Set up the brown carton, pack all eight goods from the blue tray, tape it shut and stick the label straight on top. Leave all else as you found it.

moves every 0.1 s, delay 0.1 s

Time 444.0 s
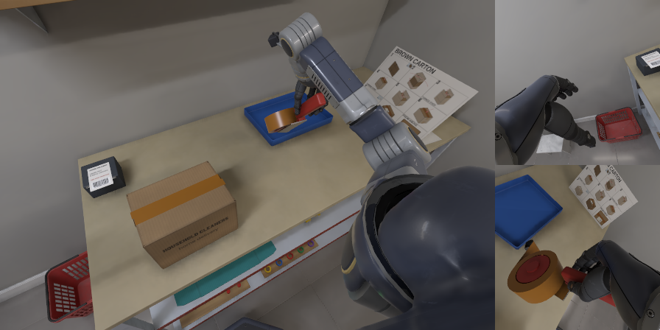C550 R540603392486599491580516558017t515529624i520562626m504560625r488555621l473556609e571583328 L346607264494595530568526431091t515506625i521400625m504400625r487400622l472401605e406619192 E470550

B501434495
B502432495
B502432495
B502432496
B502432496
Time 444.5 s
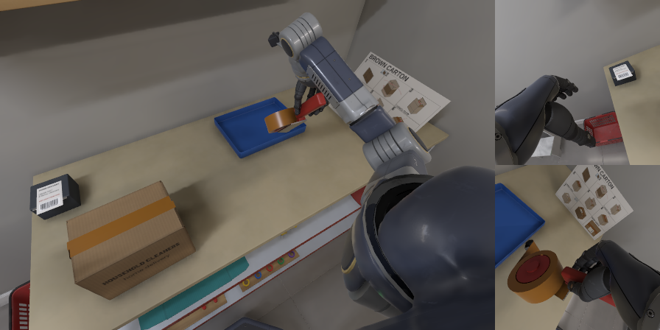C550 R540603392486599491580516558017t515529624i520562626m504560625r488555621l473556609e574583330 L346607264494595530568526431091t515506625i521400625m504400625r487400622l472401605e409619194 E470550

B502433496
B501436495
R500497498 B501438495
B502441496
Rt505535485i500472487r500496498 B502444497
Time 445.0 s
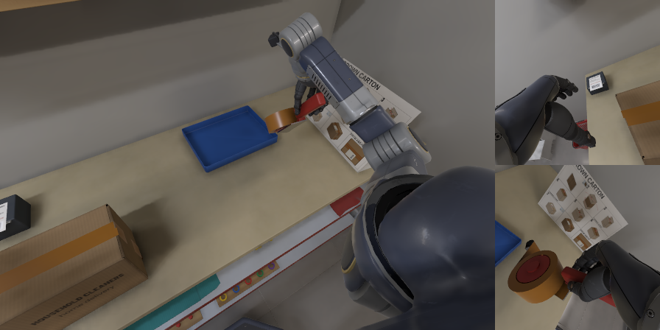C550 R540604392486599491580516558017t515529624i520562626m504560625r488555621l473556609e570583328 L346607264494595530568526431091t515506625i521400625m504400625r487400622l472401605e406619192 E470550

B501448497
B501453497
B501458497
B501463497
B501468498
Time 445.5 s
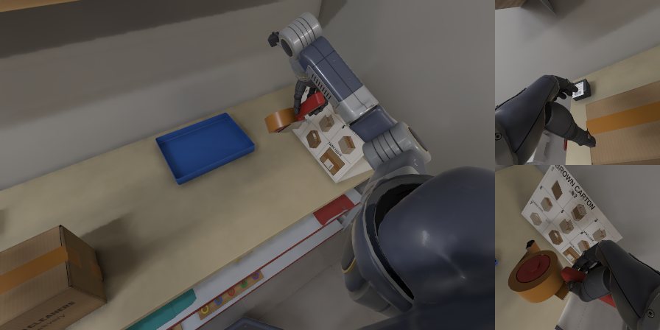C550 R540604392486599491580516558017t516529624i520562626m504559624r488555621l473556609e571583328 L346607264494595530568526431091t515506625i521400625m504400625r487400622l472401605e406618192 E470550

B501474498
B501481499
B500487499
B500493500
hold
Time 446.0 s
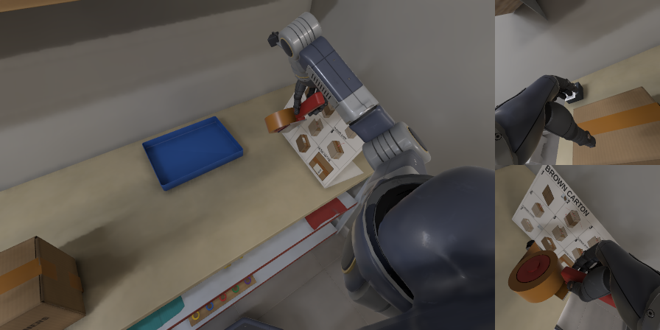C550 R540604392486599491580516558017t516529624i520562626m504559624r488555621l473556609e572583329 L346607264494595530568526431091t515506625i521400625m504400625r487400622l472401605e408618193 E470550

hold
hold
hold
hold
E502501
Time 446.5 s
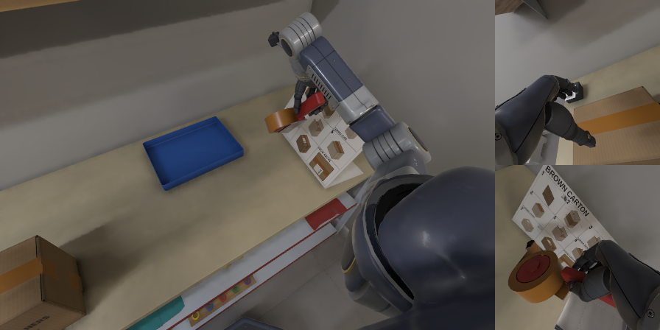C550 R540603392486599491580516558017t516529624i520562626m504559624r488555621l473556609e574583330 L346607264494595530568526431091t515506625i521400625m504400625r487400622l472401605e409619194 E470550

E519505
Rt503536484m500495498r500498499 E548513
E580522
E600528
E600528
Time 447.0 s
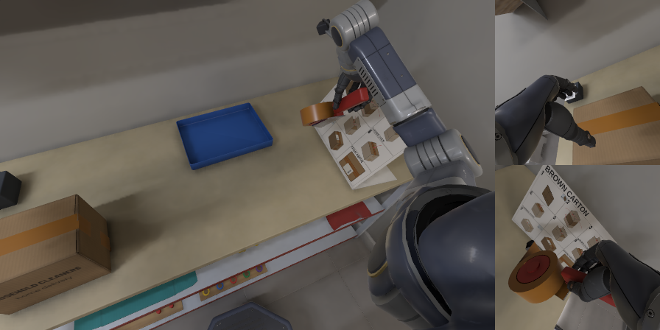C553 R575602380485599495591516538017t515529624i520562626m504560624r487556621l473556609e593582312 L357606298501595531551526418091t515506625i521400625m504400625r487400622l472401605e403617215 E483554

E579522
hold
hold
hold
hold
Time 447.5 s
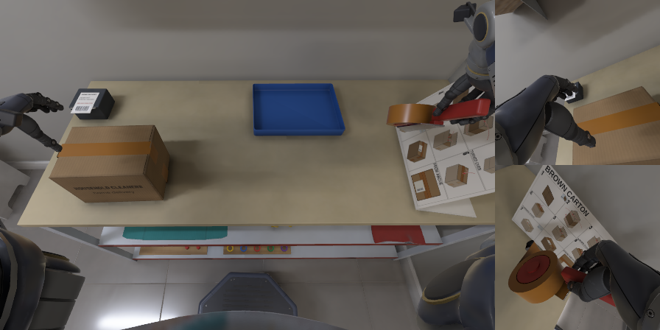C559 R618601349484599500598516507017t515529624i520562626m504560624r487556621l473556609e614581278 L386605342511595529522526406091t515506625i521400625m504400625r487400622l472401605e402616249 E502559

hold
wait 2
R498518505501498500500
R496538511502496500500
R496546513502495500500
R496545514502495500500e492518498
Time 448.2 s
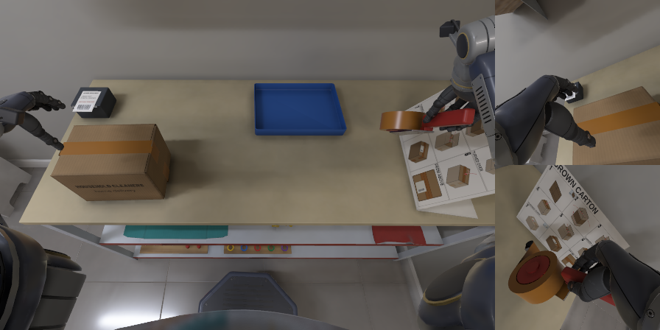C559 R618612352484599500598516510017t515529624i520562626m504560625r487556621l473556609e612585277 L386605343511595529521526406091t515506625i521400625m504400625r487400622l472401605e402616250 E502559

R496545513502496500500e492515499
R496544512502496500500e490516499
R497540506e490516498
R499536499e493515494
R500529485
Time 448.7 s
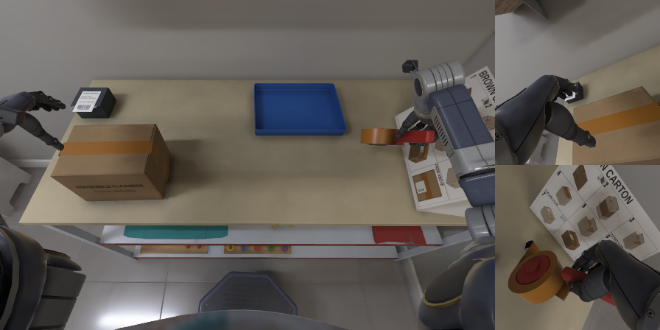C559 R616637358484599500597516517017t515529624i520562626m504560625r487556621l473556609e607595276 L386605343511595529521526406091t515506625i521400625m504400625r487400622l472401605e402616250 E502559

R499524471
R498525467
R498529469
R498531473e493517474
R498534476e492514477
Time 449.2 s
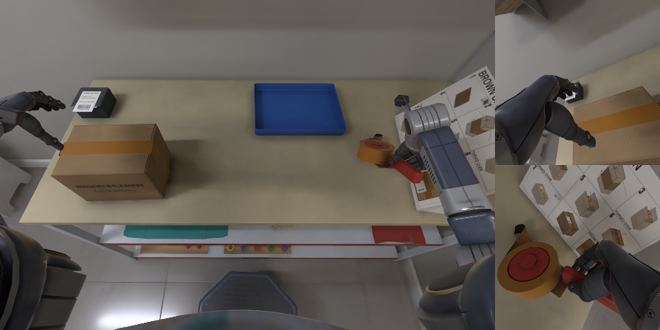C559 R616651346485599502597515517017t514529624i521561626m503560625r487556621l473556609e605606262 L386605343511595529521526406091t515506625i521400625m504400625r487400622l472401605e402616250 E502559

R499536479e490514480
R499537482e489514484
R499536486e489511489
R499532489t502528490i499480492m501496498r500498499
R500519493t500510498i500493498m500499500r500499500
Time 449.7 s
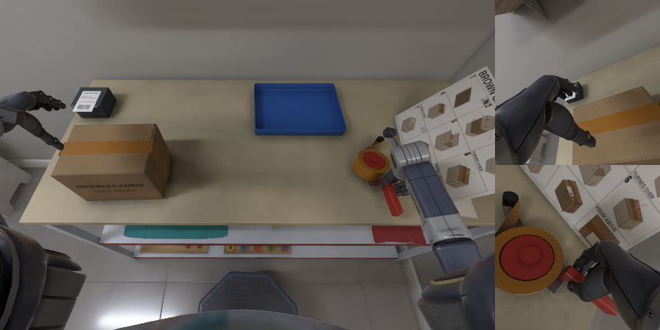C559 R615672335484599502597515517016t515529625i521561625m504559625r487556621l473556609e599614251 L386605343511595529521526406091t515506625i521400625m504400625r487400622l472401605e402616250 E502559

R500506497t500499500i500501500m500501500r500501500l500501500
Rt500499499i501503500m500503500r500503500l500503500
Rt500498499i500504500m500504500r500504500l500504500
Rt500497499i500504500m500505500r500505500l500505500
Rt500491500i500511500m500511501r500510500l500512501
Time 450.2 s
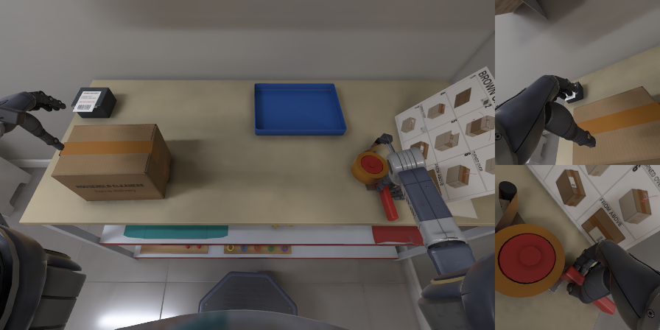C559 R615676334484599501597516517024t515525624i521564625m504563625r487559621l473559609e597616250 L386605343511595529521526406091t515506625i521400625m504400625r487400622l472401605e403616250 E502559

Rt500491500i500511500m500512500r500515501l499517501
Rt500494500m500509500r500514501l500514500
Rt500498500l500508499
hold
Rt500501500
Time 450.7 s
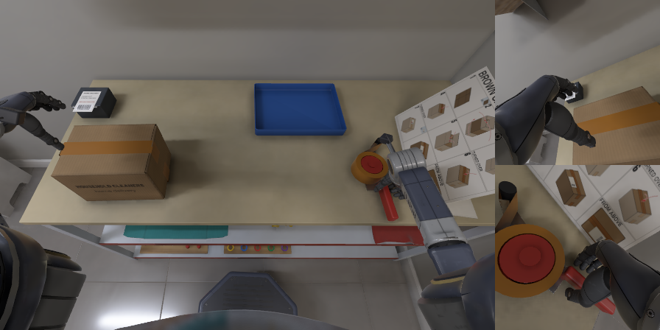C559 R615676334484599501597516517044t515516624i520576625m504576625r487576622l473578609e597615250 L386605343511595529521526406091t515506625i521400625m504400625r487400622l472401605e403616250 E502559

hold
Rm500501500
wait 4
R498500499
hold
hold
R500499499
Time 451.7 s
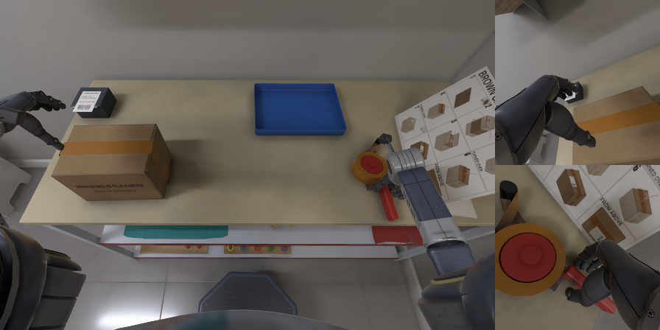C559 R615676334484599501597516517044t515517624i520576625m504577625r487577622l473578609e597616250 L386605343511595529521526406091t515506625i521400625m504400625r487400622l472401605e403616250 E502559

hold
R500499499
R500486499
R500469499
R500459499e512491503
R500457499e514488505
R500470499
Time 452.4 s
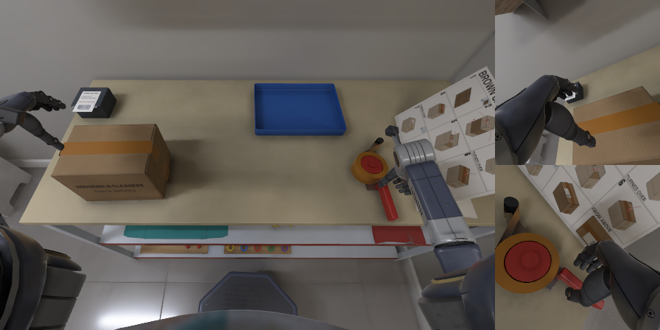C559 R615664334484599501597516517044t515517624i520576625m504577625r487577622l473578609e600614250 L386605343511595529521526406091t515506625i521400625m504400625r487400622l472401605e403616250 E502559

R500488499
hold
hold
R513479503504502501500
R527458507508504502500
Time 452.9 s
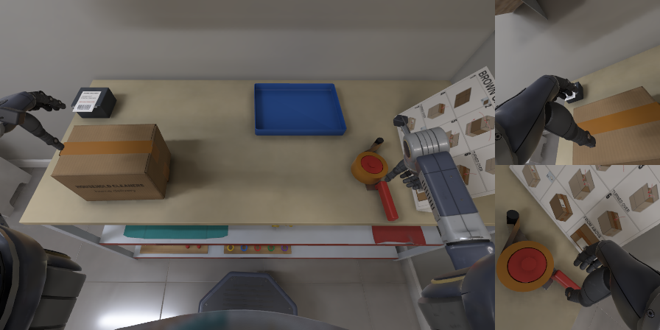C559 R615657334484599501597516517044t515517624i520576625m504577625r487577622l473578609e602612250 L386605343511595529521526406091t515506625i521400625m504400625r487400622l472401605e403616250 E502559

R537454510509505502500e518482505
R542459512508505502500e520478509
R543459515508506503500e518477513
R541458516508507503500e516476515
R539458516508508503500e515474517
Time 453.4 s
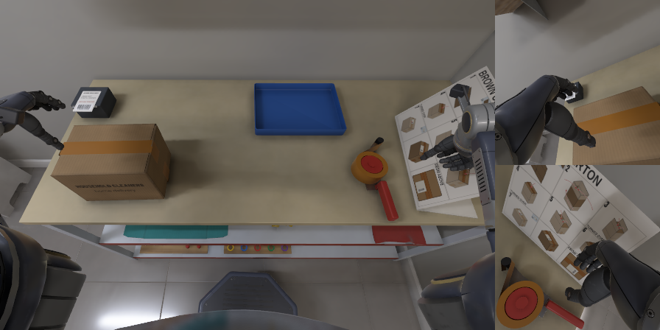C559 R632636340481597516598517511044t515517624i520576625m504577625r487577622l473578609e611602254 L386605343511595529521526406091t515506625i521400625m504400625r487400622l472401605e402616250 E502559

R539458515509509504500
R542460513510510503500
R545463512511510503500
R549469511512510502500
R552474509513510501500e507477511
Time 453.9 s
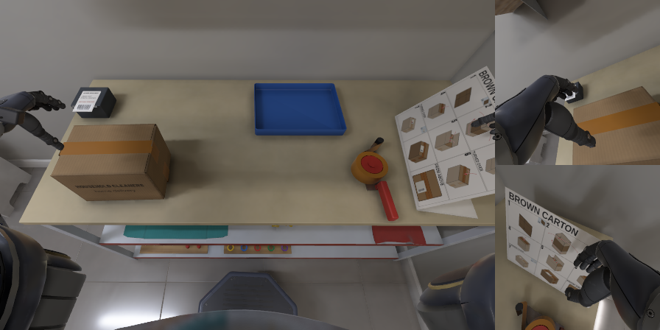C559 R657612351478590537597524497044t515517624i520576625m504577625r487577622l473578609e617588263 L386605343511595529521526406091t515506625i521400625m504400625r487400622l472401605e402616250 E502559

R554479507514510500500e506478509
R552482505514510500500
R532490502509506500500
R510497500
R500500499501501499500
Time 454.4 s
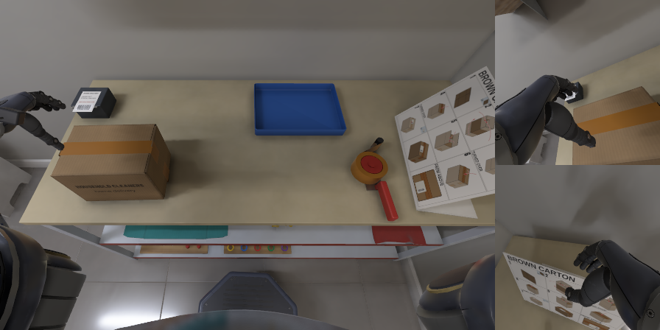C559 R683601356484579559595529488044t515517624i520576625m504577625r487577622l473578609e619577268 L386605343511595529521526406091t515506625i521400625m504400625r487400622l472401605e402616250 E502559

hold
R499501499
R498511501500501499500
R497522503
R497527505500502500500
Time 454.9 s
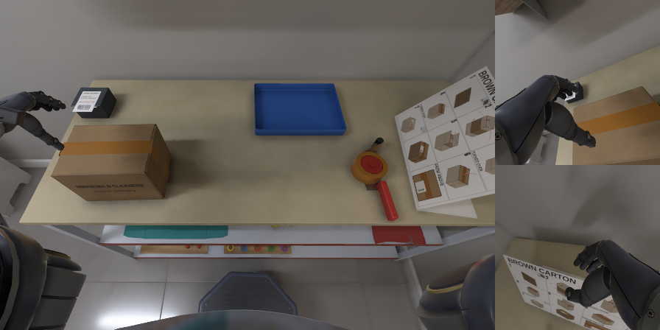C559 R683603356486579560595528487044t515517624i520576625m504577625r487577622l473578609e619579268 L386605343511595529521526406091t515506625i521400625m504400625r487400622l472401605e402616250 E502559

R497527506t500504500i501496500m500496500r500495500l499496500
R496523508500501500500t500505500i501495500l499495500
R496519511i500495500m500496500r500495500l500495500
R496517513t500504500i500495500m500496500r500495500l500495500
R496516512t500503500i500496500m500496500
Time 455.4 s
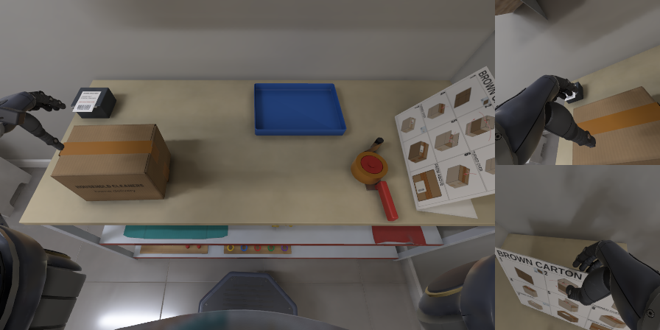C559 R682617361487579560595528485036t515522624i521571625m504573625r487572622l472574609e616584272 L386605343511595529521526406091t515506625i521400625m504400625r487400622l472401605e402616250 E502559

R498509507t500504500m500496500
R499502501t501504499i500498499m500499500
Rt501514497i499493498m500497499
Rt500502500i500499500m500499500r500496500l500495500
Rt501511497i500494499m500496499r500495500
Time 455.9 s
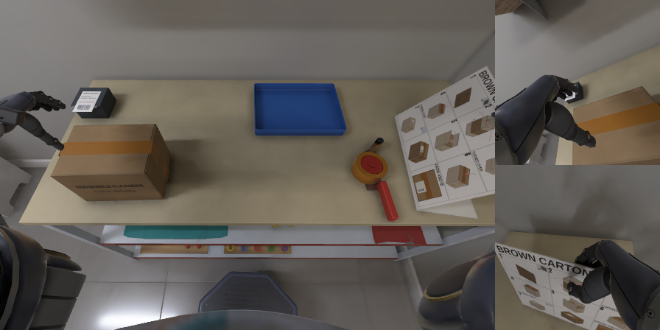C559 R681622364487579560595528485022t516529623i521565624m504568625r487568622l472570609e614584275 L386605343511595529521526406091t515506625i521400625m504400625r487400622l472401605e402616250 E502559

Rt502520492i500488496m501494498l500496500
Rt504531486i499482494m501490497r500496500l500497500
Rt503522489r500498500
Rt502517492i499484495m500494499r500496500l500496500
R497497499500500499500t502517492i500481493m500494499r500496500l500496500
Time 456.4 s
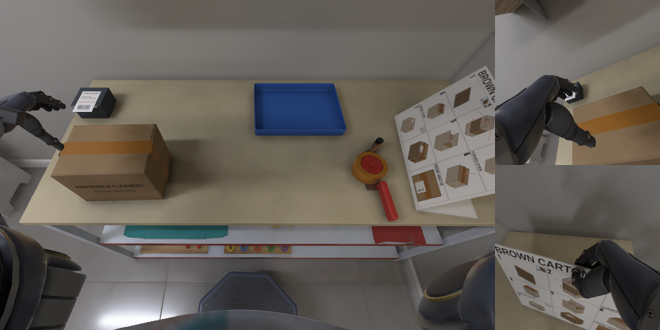C559 R681622364487579560595528484000t517547618i520560623m505559622r487562622l472564609e614584275 L386605343511595529521526406091t515506625i521400625m504400625r487400622l472401605e402616250 E502559

R486491501500500495500t502518491i500480492m500493498r500496500l500496500e502507492
R474485503499500491500t502520490i499480492m500493498r500496500l500496500
R465483504498500489500t502522488i497480491r500496500l500496500
R462483504498500489500i496480491m500493497
R465485504499500490500t501525486i493480491m500492497r501493497l501498499
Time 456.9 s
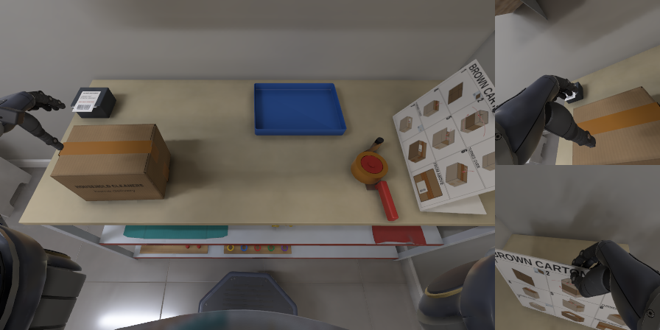C559 R672617366496581558597516484000t518545620i527557624m504557624r487557622l472558609e614589270 L386604343511595529521526406091t515506625i521400625m504400625r487400622l472401605e402616250 E502559

R472484504499500491500
R484476502e502494502
R494469500500499498500e506486504
R499477498i494479490m501494497r501497499
hold
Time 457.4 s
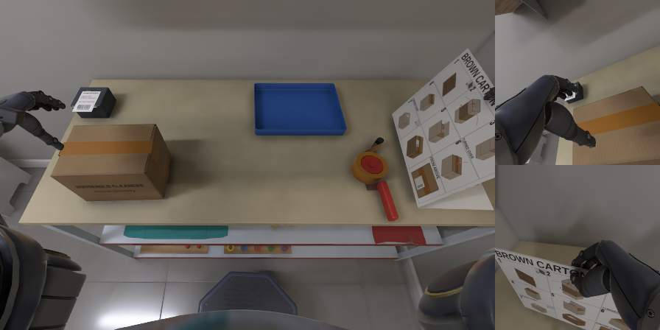C559 R660606368507582557599503483000t518545621i525557625m504555624r487554621l473556608e614589269 L386605343511595529521526406091t515506625i521400625m504400625r487400622l472401605e402616250 E502559

hold
R500498499
hold
Rt503526485i495478489r500497499
hold
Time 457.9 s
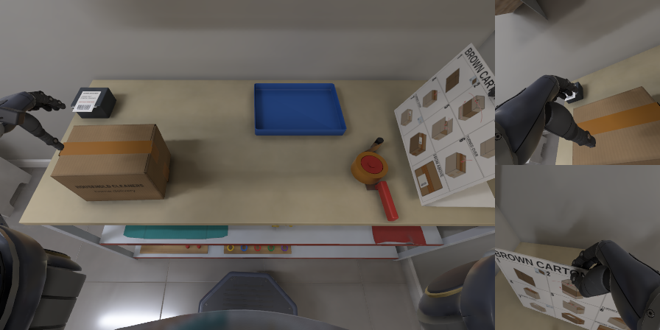C559 R660605368507582557599503484000t517545621i524557625m505556624r488554622l473556608e614589270 L386605343511595529521526406091t515506625i521400625m504400625r487400622l472401605e402616250 E502559

R498497498
hold
hold
hold
R480489496500495501500
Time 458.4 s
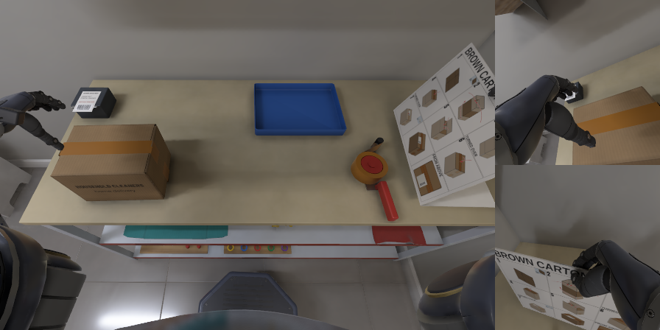C559 R660604368507582557599503484000t516545621i523557625m505556624r487554622l473556608e614589270 L386605343511595529521526406091t515506625i521400625m504400625r487400622l472401605e402616250 E502559

R461480494500489502500
R454477492500486502500e502503490
R453478492500486503500e503501492
R452480492500486503500e502501495
R453480493500486502500e501500497
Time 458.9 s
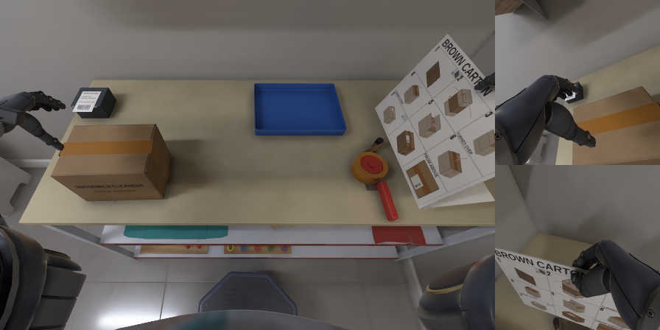C559 R641596366494582557600506502000t516545621i523556625m505556624r487555622l473556608e615590266 L386605343511595529521526406091t515506625i521400625m504400625r487400622l472401605e402616250 E502559

R453482493500486502500e500500499
R452483492500486503500e499501501
R451485492501485503500t505527484i497477488e499501502
R450487492501485502500e499501502
R450491492501485501500e497503503
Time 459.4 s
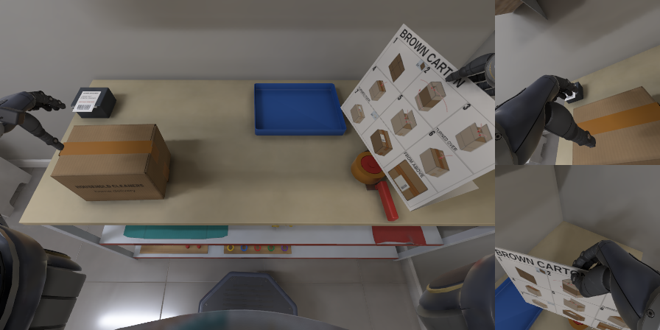C559 R615587362476581554596509528000t516545621i522557625m505556624r487555622l473556608e615591265 L386605343511595529521526406091t515506625i521400625m504400625r487400622l472401605e402616250 E502559

R450494492501485501500i499478489m500493496r500498499e496504504
R451497492501485501500e495506505
R451500492501485501500e494507505
R450504491502486500500e493508505
R450506491502486500500e493509504
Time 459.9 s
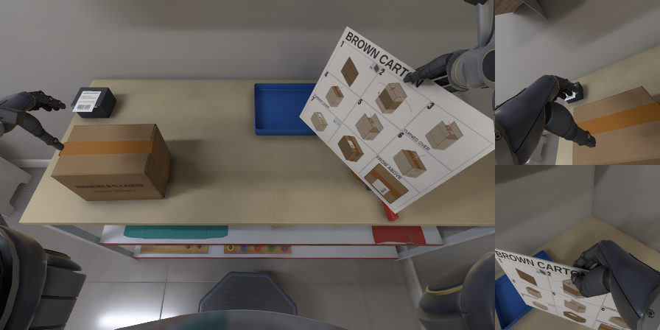C559 R587585358461579547584509553000t516545621i521556625m504556624r487555622l473556608e612594267 L386605343511595529521526406091t515506625i521400625m504400625r487400622l472401605e402616250 E502559

R451508491501486500500e492509505
R452509491501486499500e491509506
R452511491501486499500e490509507
R452511491501486499500e490508508
R453511490501487499500e490507510
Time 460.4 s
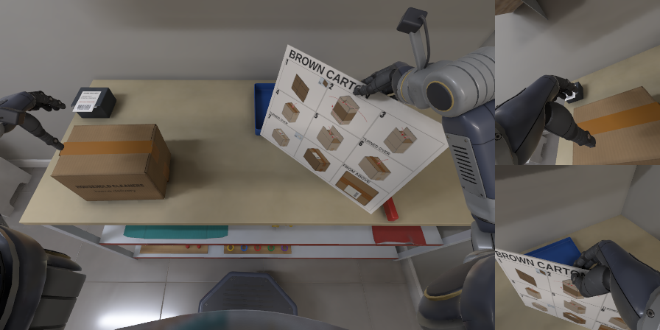C559 R560590354451579537567506574000t516545621i521557625m504556624r487555622l473556608e608599270 L386605343511595529521526406091t515506625i521400625m504400625r487400622l472401605e403616250 E502559

R453510490501487499500i498477488r501499500e490506511
R452510490501486499500e489504513
R452510490500486499500e488502515
R452510490500487499500e487502518
R452509490500487499500e485501519
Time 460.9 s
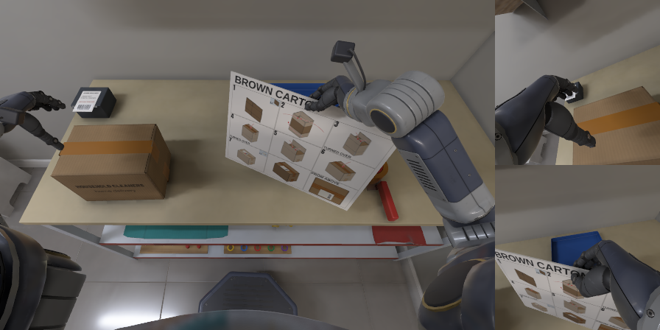C559 R535596349446580527549504587000t516545621i521556625m504556624r488555622l473556608e602602277 L386605343511595529521526406091t515506625i521400625m504400625r487400622l472401605e403616250 E502559

R452509490500487499500e484500520
R452508489500487499500e483498521
R452508489500487499500e481497522
R451507490500487500500e478496523
R452507490500487500500e477496522
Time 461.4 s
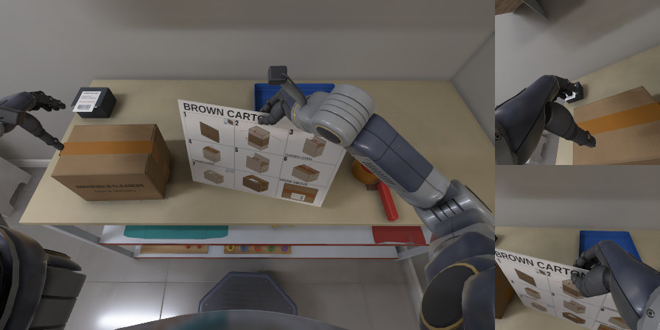C559 R508602344443581512526503597000t516545621i521556625m504556624r488555622l473556608e592601288 L386605343511595529521526406091t515506625i521400625m504400625r487400622l472401605e403616250 E502559

R455507490500488499500e477495521
R473505493500492500500
R493506497
R502513498
R504520500
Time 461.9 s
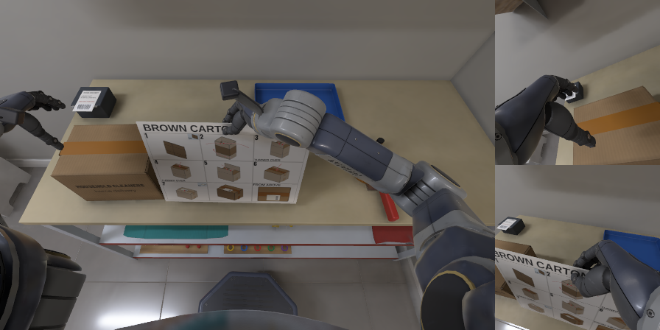C559 R487607339442582500506504600000t516545621i521556625m504556624r488555622l473556608e584600295 L387605343511595529521526406091t515506625i521400625m504400625r487400622l472401605e403616250 E502559

R503519511497500500500
R502514523493500500500t507527484r500499500l500501500e499494506
R503512532490500500500e497487513
R504512536488500501500e494487515
R504511534488501501500e491488515
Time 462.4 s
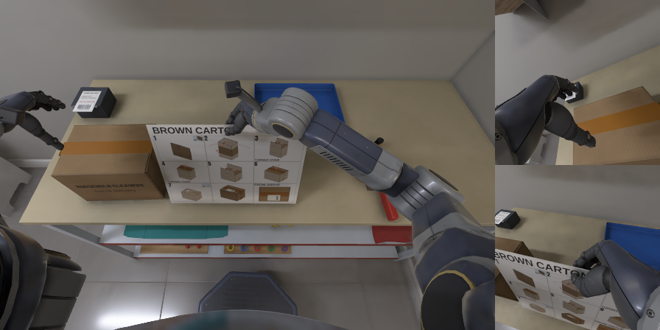C559 R488617348442581493506513599000t516545621i521556625m504556624r488556623l473557609e583601295 L386605343511595529521526406091t515506625i521400625m504400625r487400622l472401605e403616250 E502559

R504510528490501501500e490490513
R503505516495500501500e494493508
R502501504
hold
hold
